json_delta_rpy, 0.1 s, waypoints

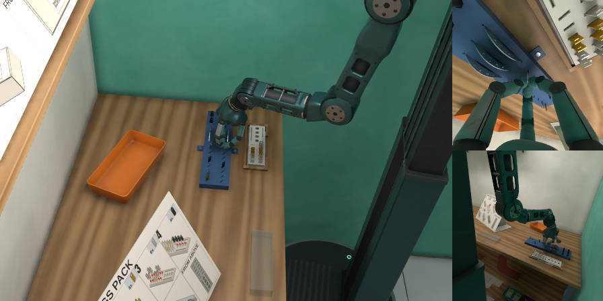R 443 -87 48, 14 22 -97, -47 87 13, 0, tips 0 -7 152, 7 4 152, -5 3 151. Base. Camera 266 1198 1292, 9 -71 -70, -98 -19 6

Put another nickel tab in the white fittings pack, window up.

{"arm": {"position": {"x": 0.0, "y": 0.0, "z": 8.9}, "rotation": {"roll": -0.1, "pitch": 0.1, "yaw": -0.7}, "thumb": {"thumb_x": 0.0, "thumb_y": 6.0, "thumb_z": -3.3}, "index": {"index_x": -7.0, "index_y": -4.5, "index_z": -3.4}, "middle": {"middle_x": 3.4, "middle_y": -1.4, "middle_z": -1.5}}, "base": {"forward": -0.1, "left": 0.0, "turn_left": -0.1}}
